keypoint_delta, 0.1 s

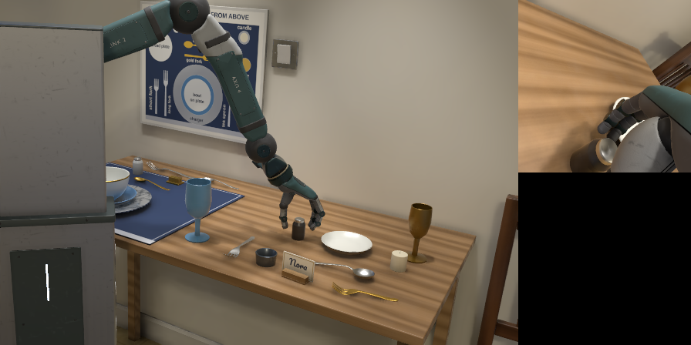R 135 543 1348, 0 100 0, 99 0 17, 54, tips 16 12 124, 21 81 125, 5 81 126. Base. Camera 583, 2 29 96, 100 -6 0

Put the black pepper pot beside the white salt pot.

R500500500509500502491500498t500505500i500495500m500495500
